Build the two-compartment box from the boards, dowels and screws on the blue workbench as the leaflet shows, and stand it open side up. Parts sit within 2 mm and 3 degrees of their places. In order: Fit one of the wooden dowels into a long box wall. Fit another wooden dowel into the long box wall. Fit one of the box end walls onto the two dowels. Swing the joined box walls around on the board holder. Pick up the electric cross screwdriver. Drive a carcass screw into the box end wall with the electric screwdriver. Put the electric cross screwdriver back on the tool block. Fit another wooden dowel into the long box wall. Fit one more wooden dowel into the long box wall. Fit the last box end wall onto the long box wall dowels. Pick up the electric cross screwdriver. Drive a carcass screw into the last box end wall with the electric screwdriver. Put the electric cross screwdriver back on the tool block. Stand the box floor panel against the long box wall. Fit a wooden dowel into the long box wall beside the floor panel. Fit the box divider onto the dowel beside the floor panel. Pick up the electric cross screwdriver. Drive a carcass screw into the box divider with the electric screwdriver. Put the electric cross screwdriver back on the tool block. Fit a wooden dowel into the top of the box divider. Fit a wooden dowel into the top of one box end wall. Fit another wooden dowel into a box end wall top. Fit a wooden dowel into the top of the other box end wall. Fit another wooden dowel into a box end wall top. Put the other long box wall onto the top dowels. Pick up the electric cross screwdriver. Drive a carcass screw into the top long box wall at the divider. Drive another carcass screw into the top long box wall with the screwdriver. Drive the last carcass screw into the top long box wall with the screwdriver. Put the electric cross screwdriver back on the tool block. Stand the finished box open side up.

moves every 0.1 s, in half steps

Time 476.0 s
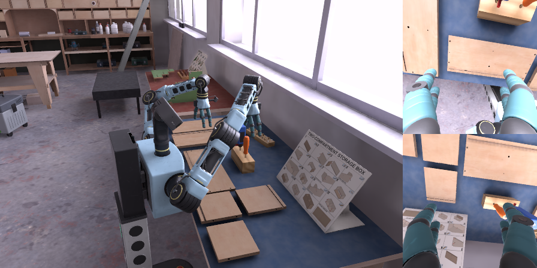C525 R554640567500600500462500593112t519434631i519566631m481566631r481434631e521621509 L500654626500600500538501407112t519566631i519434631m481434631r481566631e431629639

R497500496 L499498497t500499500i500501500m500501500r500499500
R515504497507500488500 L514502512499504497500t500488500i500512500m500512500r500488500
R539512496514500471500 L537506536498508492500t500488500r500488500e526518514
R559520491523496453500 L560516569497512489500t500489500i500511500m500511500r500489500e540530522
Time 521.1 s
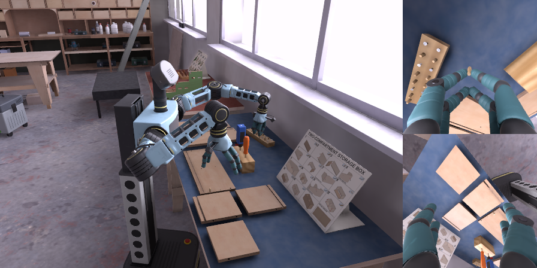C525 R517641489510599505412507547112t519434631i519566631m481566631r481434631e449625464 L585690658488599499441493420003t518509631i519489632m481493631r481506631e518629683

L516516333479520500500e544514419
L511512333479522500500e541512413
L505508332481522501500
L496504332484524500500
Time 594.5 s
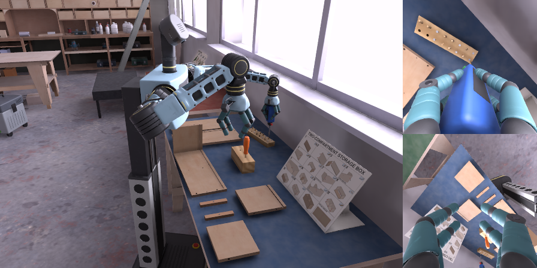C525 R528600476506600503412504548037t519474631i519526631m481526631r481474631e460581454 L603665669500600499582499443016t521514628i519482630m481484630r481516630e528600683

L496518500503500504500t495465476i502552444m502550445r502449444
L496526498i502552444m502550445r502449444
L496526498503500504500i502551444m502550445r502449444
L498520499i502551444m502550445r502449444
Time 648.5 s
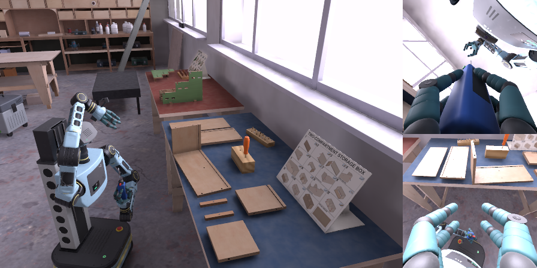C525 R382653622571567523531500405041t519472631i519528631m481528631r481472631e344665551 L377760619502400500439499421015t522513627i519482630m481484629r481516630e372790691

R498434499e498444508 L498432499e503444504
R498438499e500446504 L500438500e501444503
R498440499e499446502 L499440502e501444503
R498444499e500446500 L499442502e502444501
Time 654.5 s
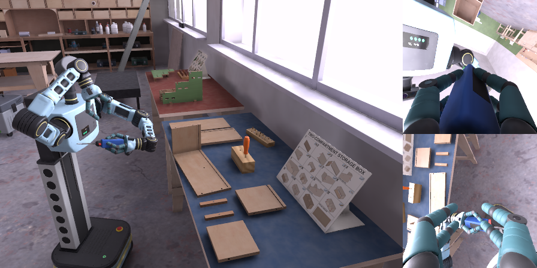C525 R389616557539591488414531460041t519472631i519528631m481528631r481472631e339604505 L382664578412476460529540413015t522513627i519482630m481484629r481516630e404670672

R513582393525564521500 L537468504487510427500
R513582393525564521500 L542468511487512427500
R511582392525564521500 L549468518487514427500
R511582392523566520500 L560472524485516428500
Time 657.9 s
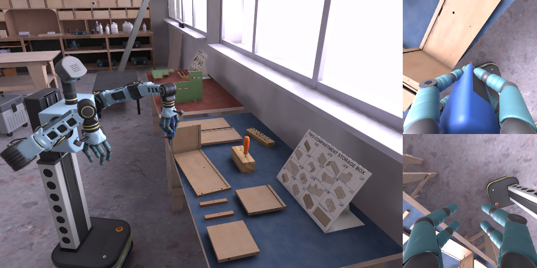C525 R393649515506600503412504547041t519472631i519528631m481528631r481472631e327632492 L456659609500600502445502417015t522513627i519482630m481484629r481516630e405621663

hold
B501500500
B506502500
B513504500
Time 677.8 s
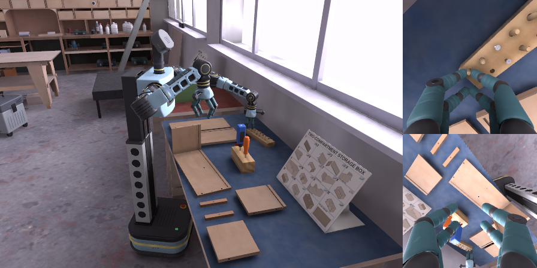C525 R503624575506600503411504546041t519472631i519528631m481528631r481472631e437606552 L583706721500600501467500406003t518508631i519488632m481493630r481506630e515629751

hold
L497486501
L497474501
L497460501
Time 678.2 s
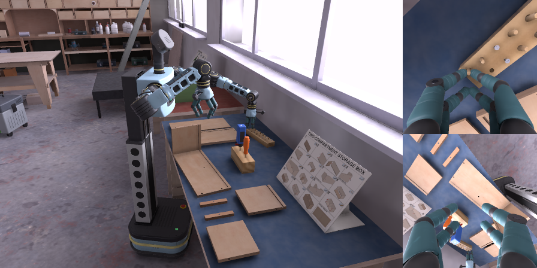C525 R503624575506600503411504546041t519472631i519528631m481528631r481472631e437606552 L583704721500600501467501406003t518508631i519488632m481493630r481506630e515628751

L496450500498502499500
L495438493497508501500
L486432479495516504500t500495498i500510496
L471438452496534507500
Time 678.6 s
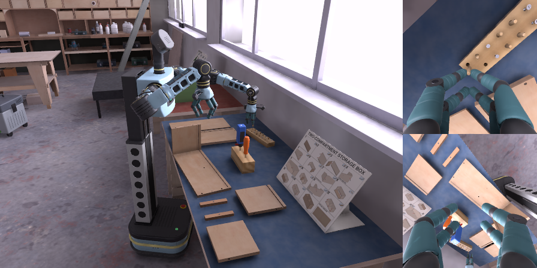C525 R503624576506600503411504546041t519472631i519528631m481528631r481472631e437606552 L582695719500600500464499407003t518508631i519488632m481493630r481506630e515624754

L451450428497550510500
L425454411503560511500
L404452409508562511500
L383452414511558508500
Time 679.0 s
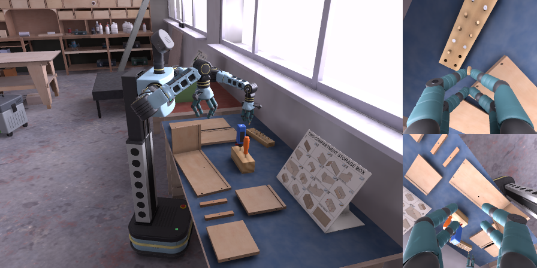C525 R503624575506600503411504546041t519472631i519528631m481528631r481472631e437606552 L575688709495600500442498419003t518508631i519488632m481493630r481506630e516620753

L371456419511550506500e498464504
L366470420507538504500
L368484417498528504500
L375504407489518508500
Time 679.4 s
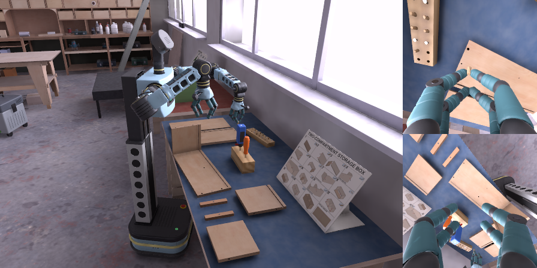C525 R503624575506600503411504546041t519472631i519528631m481528631r481472631e437607552 L552681693495600508421500439003t518508631i519488632m481493630r481506630e515615754

L388520396484512509500
L404538384484510509500
L417550377487512507500
L426558373491516500500
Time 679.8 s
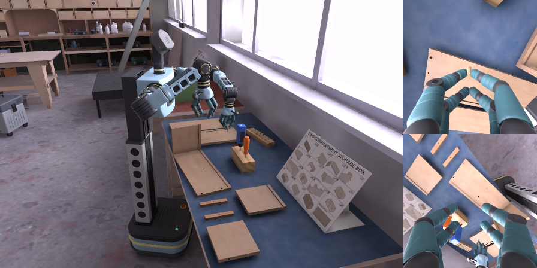C525 R503624576506600503411504546041t519472631i519528631m481528631r481472631e437607552 L537685678491600501417494444003t518508631i519488632m481493630r481506630e517618747

L431562376494522494500
L439558387497524489500
L445550404498524487500
L456538426498520487500
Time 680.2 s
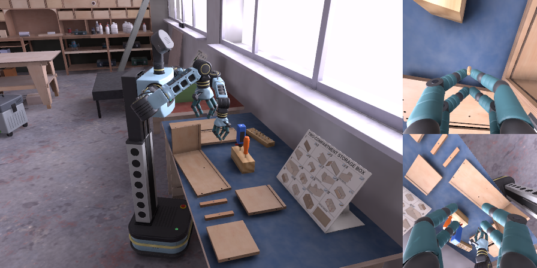C525 R503624575506600503411504546041t519472631i519528631m481528631r481472631e437606552 L526695658494600500411495455003t518508631i519488632m481493630r481506630e517623730

L466526445500516488500
L479516468499510493500
hold
hold
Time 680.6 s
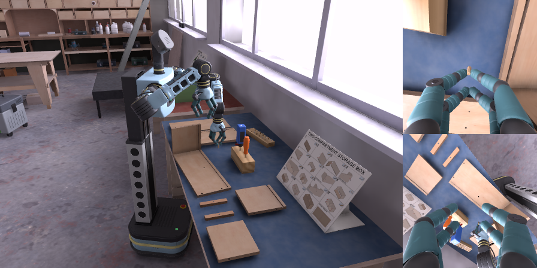C525 R503624575506600503411504546041t519472631i519528631m481528631r481472631e437606552 L521699649500600501407500463003t518508631i519488632m481493630r481506630e516625723

hold
hold
B500498500
B500493500
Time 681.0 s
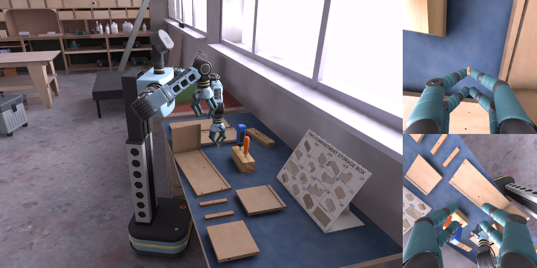C525 R503624575506600503411504546041t519472631i519528631m481528631r481472631e437606552 L521699648500600500407500463003t518508631i519488632m481493630r481506630e516625723

B500485500
B500477500
B500469499
B500462499
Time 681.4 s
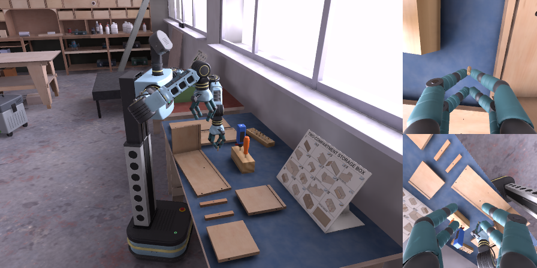C525 R501624565506600502411504546041t519472631i519528631m481528631r481472631e435607543 L520699638500600500407500463003t518508631i519488632m481493630r481506630e515625714

B500456499
B500450499
B500446499
B500443499
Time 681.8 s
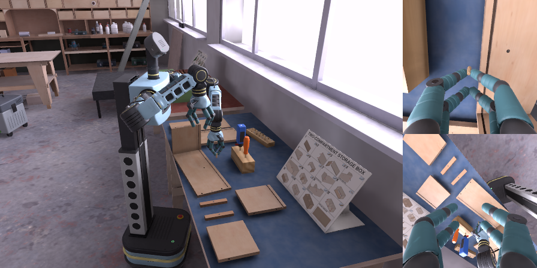C525 R498624543506600503412504547041t519472631i519528631m481528631r481472631e432607523 L517699617500600500407500463003t518508631i519488632m481493630r481506630e512625694

B500441499
B500439499
B501439499
B501440499
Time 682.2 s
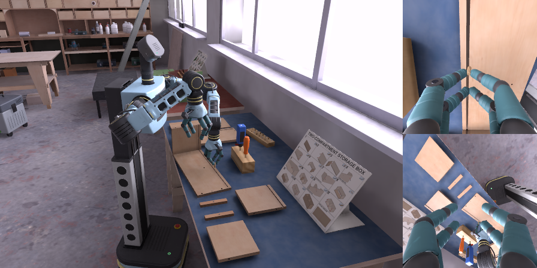C525 R494624518506600503412504547041t519472631i519528631m481528631r481472631e429607498 L513699591500600501407500464003t518508631i519488632m481493630r481506630e509625669

B500443499
B500446499
B500451499
B500456499
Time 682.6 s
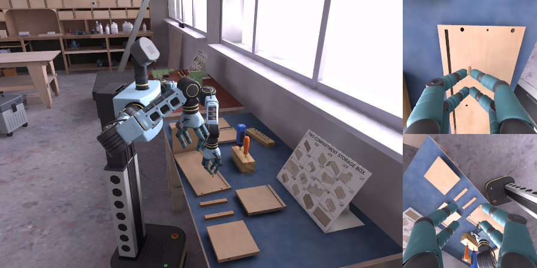C525 R491624496506600503412504547041t519472631i519528631m481528631r481472631e425606476 L510699569500600501407500464003t518508631i519488632m481493630r481506630e506625646

B500462499
B500469500
B500476500
B500484500
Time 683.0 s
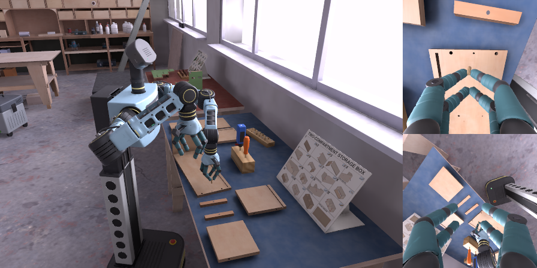C525 R489624484506600503412504547041t519472631i519528631m481528631r481472631e423606462 L509699557500600501407500464003t518508631i519488632m481493630r481506630e504625633

hold
hold
hold
hold
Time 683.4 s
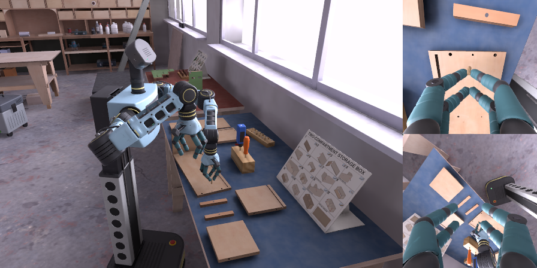C525 R489623484506600502412504547041t519472631i519528631m481528631r481472631e423606460 L509699557500600500407500464003t518508631i519488632m481493630r481506630e504625631

hold
hold
hold
hold
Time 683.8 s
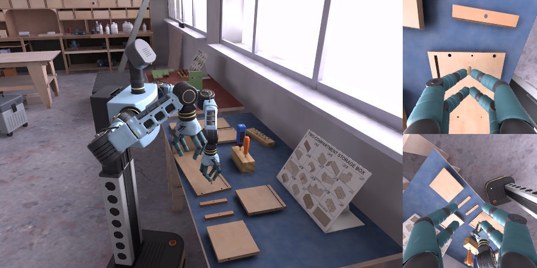C525 R489624483506600503412504547041t519472631i519528631m481528631r481472631e423607460 L508699556500600501407500464003t518508631i519488632m481493630r481506630e504625631

hold
L520506502
L539514499
L557520497
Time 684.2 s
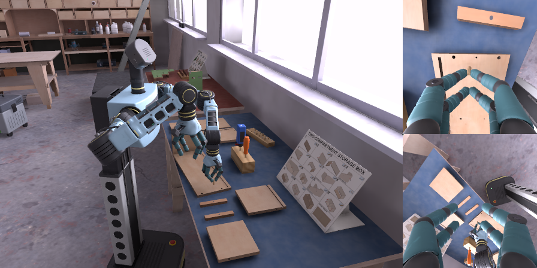C525 R489624483506600503412504547041t519472631i519528631m481528631r481472631e423606460 L512701556499600501407500464003t518508631i519488632m481493630r481506630e504626630

L558522498498500499500
L551518498
L538514500
L522508501
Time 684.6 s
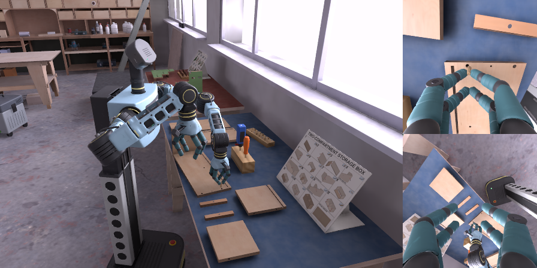C525 R489624483506600503412504547041t519472631i519528631m481528631r481472631e423606460 L520703555499600500407499464003t518508631i519488632m481493630r481506630e503628628

hold
hold
hold
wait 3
L498504504t500494498i500511495m500506497r500494497
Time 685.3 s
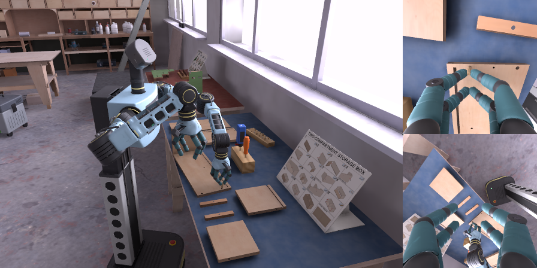C525 R489624483506600503412504547041t519472631i519528631m481528631r481472631e423606460 L521704555500600500407500464003t518508631i519488632m481493630r481506630e503629627

L496508503i500512495m500507497r500493497
L496510503
L498510504
L498508504
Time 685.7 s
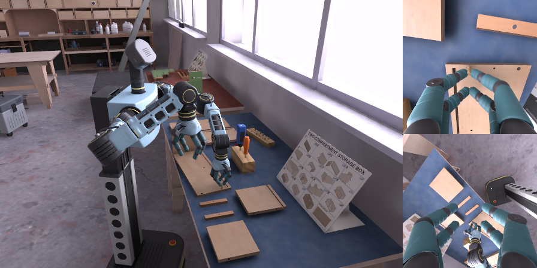C525 R489624483506600503412504547041t519472631i519528631m481528631r481472631e423606460 L521706555500600500407500464003t518508632i519489631m481493630r481505630e502629627

L498508504
hold
hold
hold
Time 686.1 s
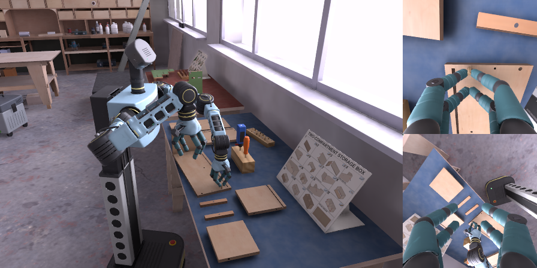C525 R489624483506600503412504547041t519472631i519528631m481528631r481472631e423606460 L521707555500600500407500464003t518508632i519489631m481493630r481505630e502630627

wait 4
Lt500497499i500505498m500503499r500497499
Lt500499500i500499500m500501500r500501500
Lt500502500i500498500m500498500r500502500
Lt500504500i500496500m500496500r500504500
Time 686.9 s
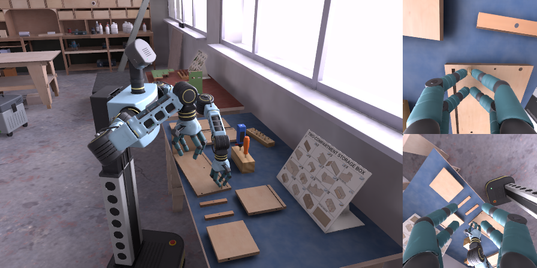C525 R489624483506600503412504547041t519472631i519528631m481528631r481472631e423606460 L521707555500600500407500464007t518510632i519487631m481492630r481507631e502630627

Lt500508499i500494500m500494500r500507500
Li500496500
Lt500503499i500500499m500496500r500505500
Lt500499499
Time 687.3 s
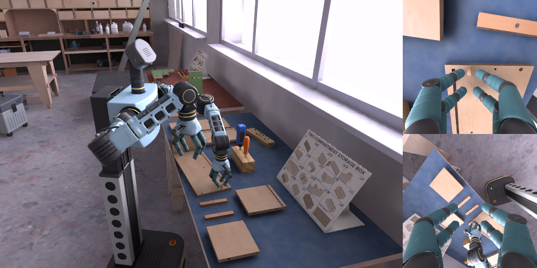C525 R489624483506600503412504547041t519472631i519528631m481528631r481472631e423606460 L521707555500600500407500464017t518517631i519484631m481487631r481513631e502630627

Li500501500
Lt500499500
L499494502
L499486502
L498478504t500495500i500505500m500504500r500496500
L496474503
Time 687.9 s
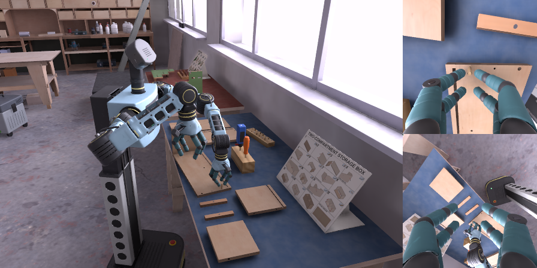C525 R489624483506600503412504547041t519472631i519528631m481528631r481472631e423606460 L521706555500600500407500464014t518515631i519485631m481486630r481515631e503629627

L496478503t500495500i500505500r500496500
L497486501t500495500i500505500m500504500r500496500
L499496502t500495500i500505500r500496500
L499506502t500495500i500505500m500504500r500496500
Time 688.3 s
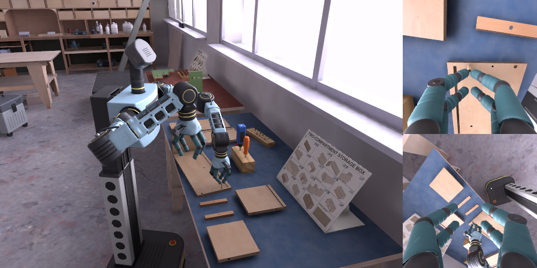C525 R489624483506600503412504547041t519472631i519528631m481528631r481472631e423606460 L521703555500600500407500464000t518507631i519492631m481491631r481509631e503628628

L499512502i500504500m500504500r500496500
L498516504m500504501r500496501
L498516504t500497499i500505498m500502499r500497499
L498516504t500494497i500509495m500507496r500492496
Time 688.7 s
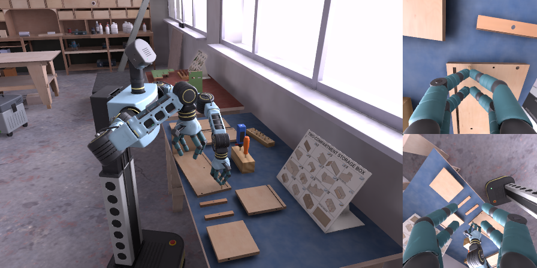C525 R489624483506600503412504547041t519472631i519528631m481528631r481472631e423606460 L521705555500600500407500464000t518505631i519494632m481493632r481507632e503629627

L498518504
L498522504t500493497i500511496m500509496r500491496
L498522504i500512495m500510496r500490495
hold
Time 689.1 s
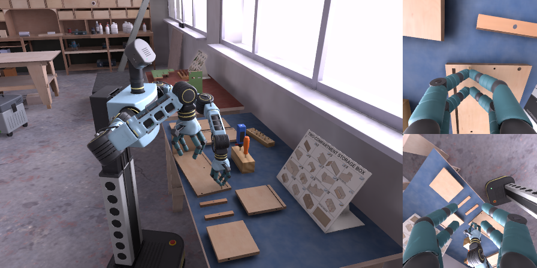C525 R489624483506600503412504547041t519472631i519528631m481528631r481472631e423606460 L521706555500600499407500464000t518504630i519494631m481494630r481505631e502630627

hold
Lt501492497i500514494m500512494r500488494
Lt501491496i500516493m500513494r500487494
Lt500494498i500511496m500508496r500492496
L500510504m500508496
L498482504t500498499i500507497m500505497r500495497
L499448506t500504500i500500499m500499499r500501499
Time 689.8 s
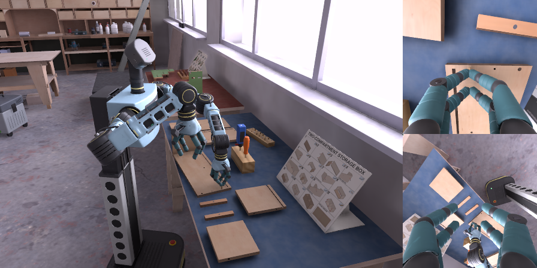C525 R489624483506600503412504547041t519472631i519528631m481528631r481472631e423606460 L521706555500600499407500464000t518504630i519494631m481494630r481506631e503630627

L500418516509494505500t500512501i500491500m500491501r500510501
L501400535514484508500i500490500m500491501r500510501
L501410560523470517500
L507424579529456522500t500503500
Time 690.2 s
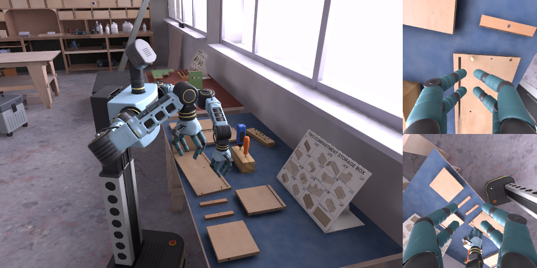C525 R489624483506600503412504547041t519472631i519528631m481528631r481472631e423606460 L522692559497600505410499457013t518515631i519486631m481486631r481515631e504623630

L510422590531446526500
L513408589527442522500
L515382577511444508500
L520362563495448493500
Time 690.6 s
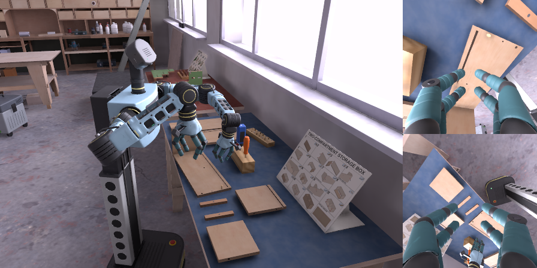C525 R489624483506600503412504547041t519472631i519528631m481528631r481472631e423606460 L524678573482597515427497432016t518516631i519484631m481484631r481516631e505617637

L526352557478456474500
L532354563470460463500
L535372585474462461500
L536392609481462464500
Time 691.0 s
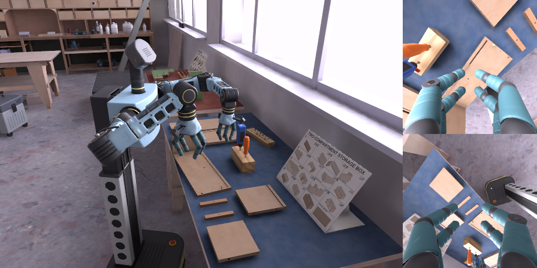C525 R489624483506600503412504547041t519472631i519528631m481528631r481472631e423607460 L529655583498600498445497417016t518516631i519484631m481484631r481516631e504606656

L536422631491458475500
L535448644500454484500e455480608
L534474655506448497500e454488593
L532492659511444506500e456498581
